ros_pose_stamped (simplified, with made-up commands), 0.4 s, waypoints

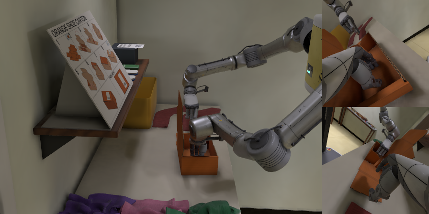R 521 -392 68, 1 21 -98, 1 98 21, 39, tips 13 13 128, 17 88 129, 7 47 80, -11 43 71. L 514 -99 18, 0 0 -100, 0 100 0, 40, tips 14 -21 134, 24 -77 135, 6 -78 135, -11 -79 132. Base. Camera 673 1338 803, 0 -94 -35, -100 -1 1
right_pose: {position: {x: 0.5209, y: -0.3916, z: 0.0676}, orientation: {x: 0.005, y: 0.994, z: 0.106, w: 0.004}}
right_gripper: {position: 0.0388}
right_thumb: {thumb_x: 0.0129, thumb_y: 0.0129, thumb_z: 0.1282}
right_index: {index_x: 0.0165, index_y: 0.0885, index_z: 0.1291}
right_middle: {middle_x: 0.0066, middle_y: 0.0473, middle_z: 0.0802}
right_ring: {ring_x: -0.0108, ring_y: 0.0432, ring_z: 0.0709}
left_pose: {position: {x: 0.5139, y: -0.0986, z: 0.0181}, orientation: {x: 0.000, y: -1.000, z: 0.000, w: 0.000}}
left_gripper: {position: 0.0401}
left_thumb: {thumb_x: 0.0138, thumb_y: -0.0211, thumb_z: 0.1336}
left_index: {index_x: 0.0245, index_y: -0.0767, index_z: 0.1348}
left_middle: {middle_x: 0.0059, middle_y: -0.0781, middle_z: 0.1347}
left_ring: {ring_x: -0.0115, ring_y: -0.0789, ring_z: 0.1315}
base: {forward: 0.0000, left: 0.0000, turn_left: 0.000}

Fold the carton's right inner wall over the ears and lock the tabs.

right_pose: {position: {x: 0.5238, y: -0.3950, z: 0.0628}, orientation: {x: 0.002, y: 0.994, z: 0.110, w: 0.001}}
right_gripper: {position: 0.0391}
right_thumb: {thumb_x: 0.0129, thumb_y: 0.0129, thumb_z: 0.1284}
right_index: {index_x: 0.0167, index_y: 0.0884, index_z: 0.1294}
right_middle: {middle_x: 0.0065, middle_y: 0.0473, middle_z: 0.0798}
left_pose: {position: {x: 0.5140, y: -0.0953, z: 0.0016}, orientation: {x: 0.000, y: -1.000, z: -0.002, w: 0.002}}
left_gripper: {position: 0.0252}
left_thumb: {thumb_x: 0.0147, thumb_y: -0.0348, thumb_z: 0.1320}
left_index: {index_x: 0.0245, index_y: -0.0715, index_z: 0.1345}
left_middle: {middle_x: 0.0060, middle_y: -0.0754, middle_z: 0.1345}
left_ring: {ring_x: -0.0115, ring_y: -0.0790, ring_z: 0.1315}
